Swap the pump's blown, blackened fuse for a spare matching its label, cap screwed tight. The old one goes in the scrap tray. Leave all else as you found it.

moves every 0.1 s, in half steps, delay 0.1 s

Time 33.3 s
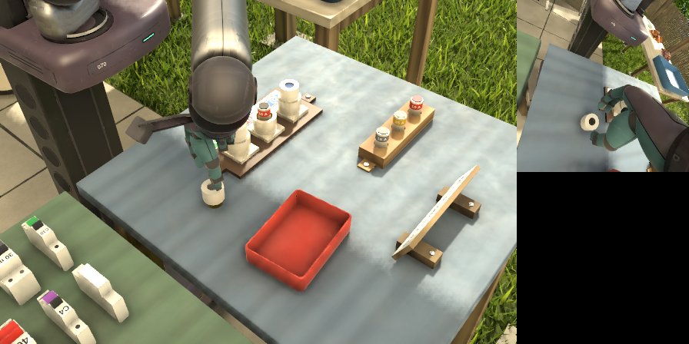C545 R475645399507600494470507595045t515516624i524577625m507577625r490540566l478539559e480565460

R497478500500546492500e467454483
R496478502501546490500
R496478502501546490500
R496480502501546490500
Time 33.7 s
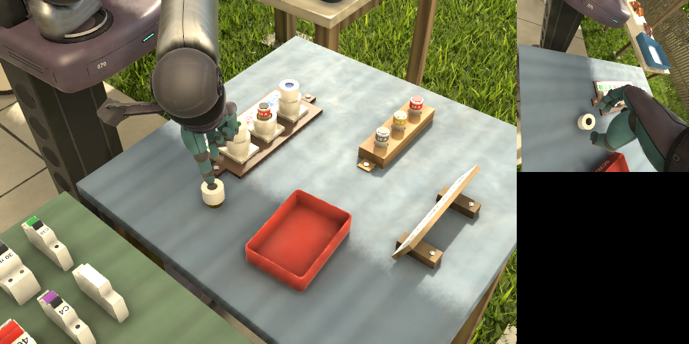C545 R475642400510599492495508600045t515516624i524577625m507577625r490540566l478539559e476558458

R497480500501546490500
R497480500502544489500
R497480503502544489500
R497480503502546489500
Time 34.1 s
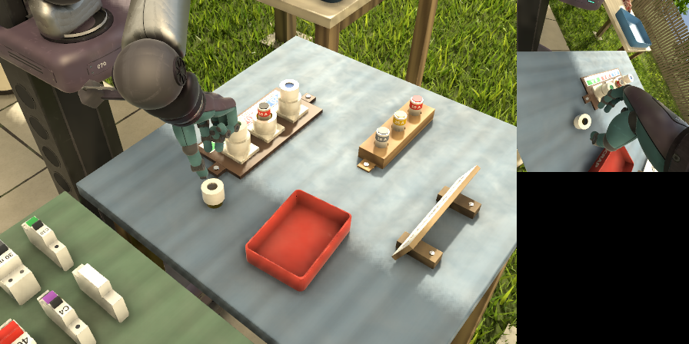C545 R475639400514599490523507597045t515516624i524577625m507577625r490540566l478539559e472554458

R497482503502544489500
R497488503502530491500e470468500
Re454458491
Re444452484
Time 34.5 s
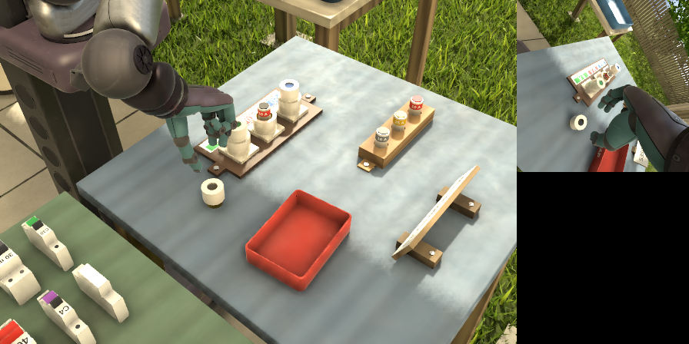C545 R475636400517598488545503589045t515516624i524577625m507577625r490540566l478539559e469549459

R497498500500500500500e440454480
Re440458480
Re440462480
Re441466479
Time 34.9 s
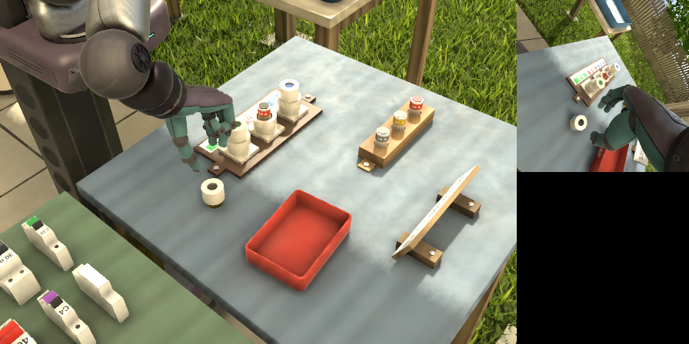C545 R475636400517598488545503589045t515516624i524577625m507577625r490540566l478539559e458541456

R500496503501506499500t500505500i499495500m500495500e441468482
R502494507501520496500e446470494
R502492513502534491500t500505500i500495500m500495500
R501494520502542489500t500501500i500499500m500499500
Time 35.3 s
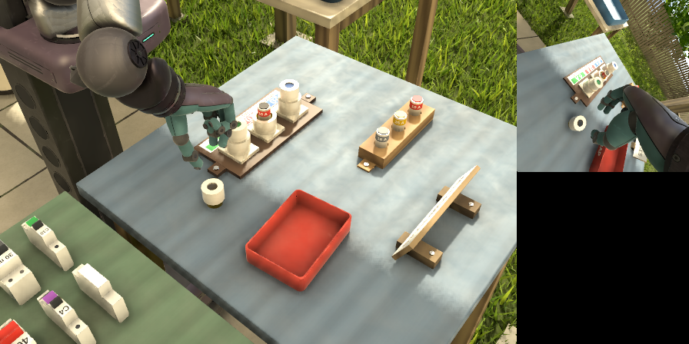C545 R476636400517598487551502586037t515520624i523573625m507573625r490540566l478539559e448535453

R503496524504544487500t500508499i500496500m500496499r500500499l501500499
R504498525506544487500t500501500i500499500m500499500r499500500l501500500
R506498527506544487500t500509498i500495499m500495499r500500499l500500499
R506498527506544487500t500498500i500501500m500501500r500500501l500500501
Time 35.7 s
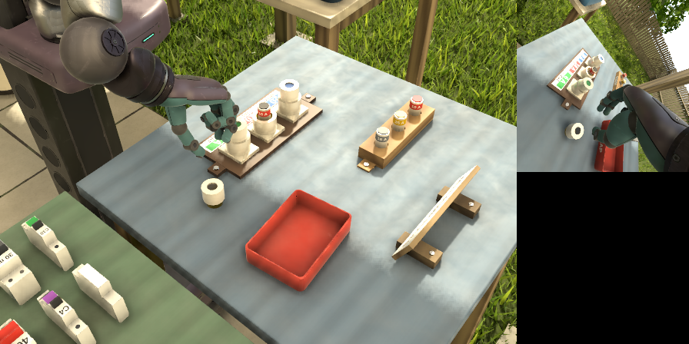C545 R477635404521597485572495569030t515525624i524570625m506570625r490540565l479539559e443531457

R504500528506544487500
R506500527506544487500m500502501
R506500527505544486500t500498501
R506498527506544484500
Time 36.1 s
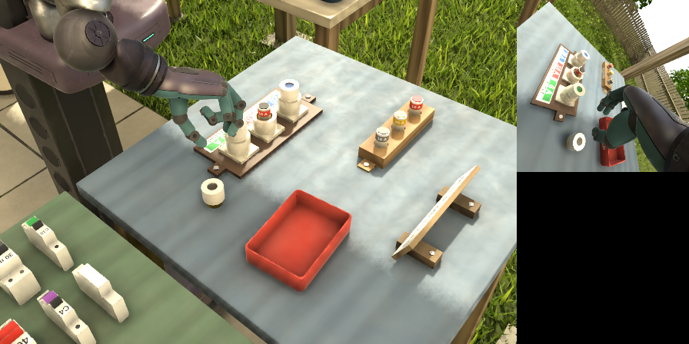C545 R478635409524596483587487547032t515524624i524570625m507571625r490540566l479539560e438527462

R504498528508544485500
R503498527508544485500
R504500525508544485500
R504500525509544484500
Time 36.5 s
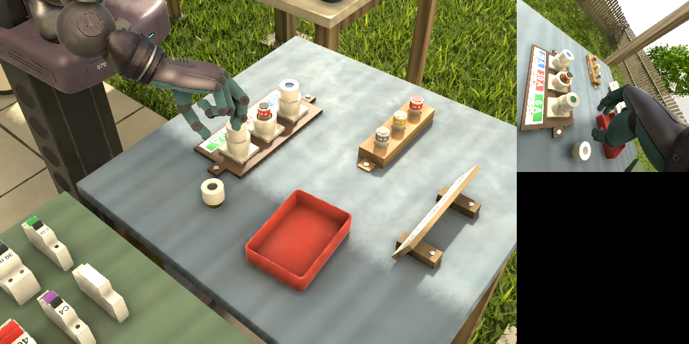C545 R480635414528594480595476518032t515523625i524571625m507571626r490540566l479539560e432523469

R506500527509542484500
R506500527509542484500
R506500527509542484500
R506498527510542483500
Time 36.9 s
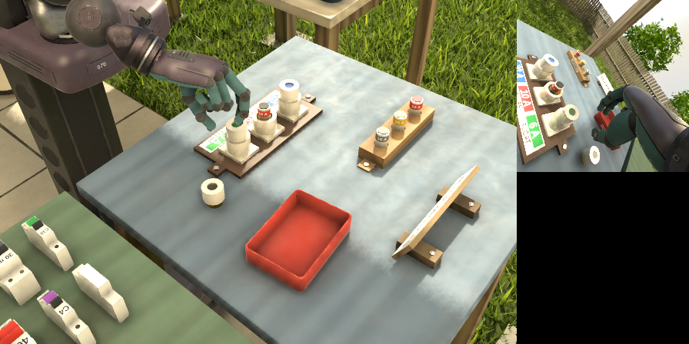C545 R481635417531593478594467494032t515523625i524571625m507571626r490540566l479539560e429522472

R506498527510542483500
R504500525512542484500
R504500525512542484500
R504500525513542482500
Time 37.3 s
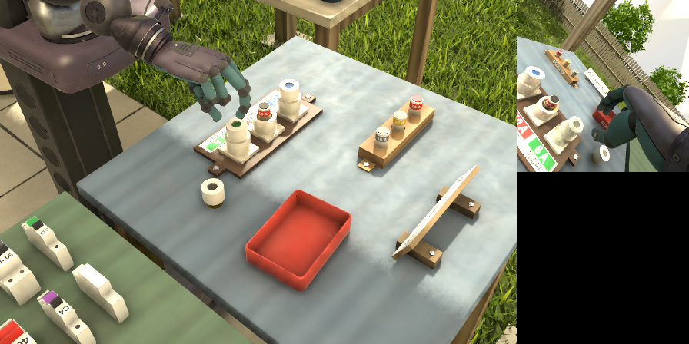C545 R483635422534591476586459469032t515523625i524571625m507571626r490540566l479539560e427520476

R504500525512542481500
R504500525512542481500
R504500525513542482500
R504500525513542482500
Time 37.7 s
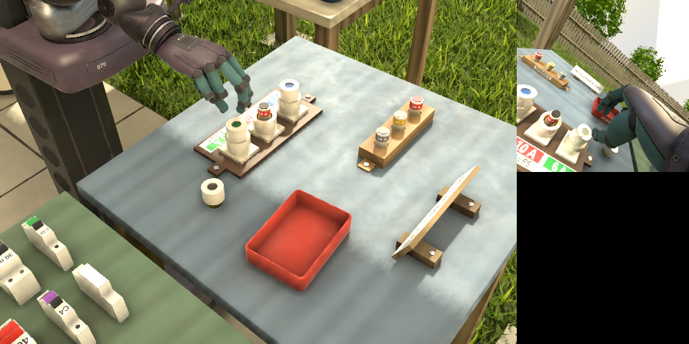C545 R484635427538589473567454443032t515523625i524571625m507571626r490540566l479539560e428520480

R504500525513542482500
R504500525515542481500
R503500524515540481500
R503500524515540481500
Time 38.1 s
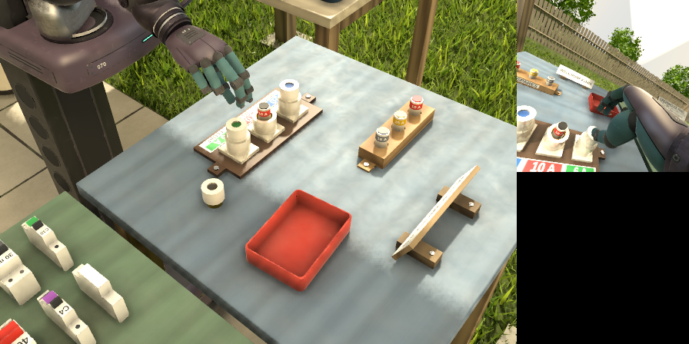C545 R485635431541587471548453426032t515523625i524571625m507571626r490540566l479539560e430520483

R503502524515540481500
R504502522516540479500
R505504521516540479500
R504506520516540479500
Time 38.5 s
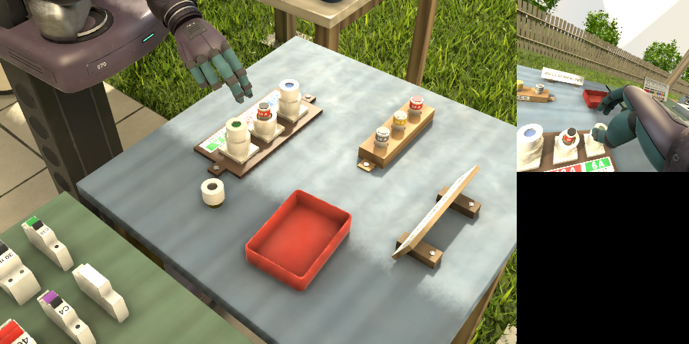C545 R487635436544584469520457412032t515523625i524571625m507571626r490540566l479539560e433521488

R502506518517540481500e521506522
R502508515519538479500e519506520
R502510515519538479500e518506516
R502510515517538478500
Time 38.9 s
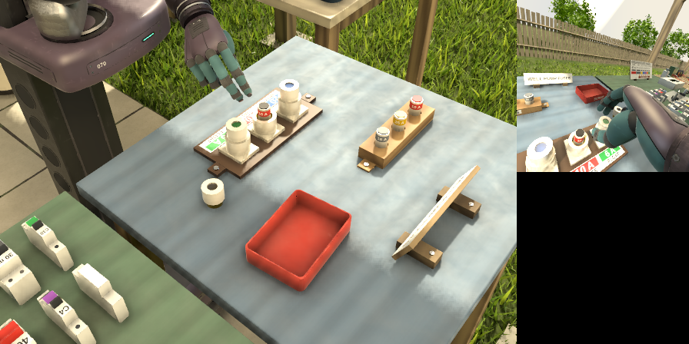C545 R488637439547582467493466406032t515523625i524571625m507571626r490540566l479539560e437523491

R502510515517538478500
R501510514519536479500
R502510515519536479500
R502508515520536478500
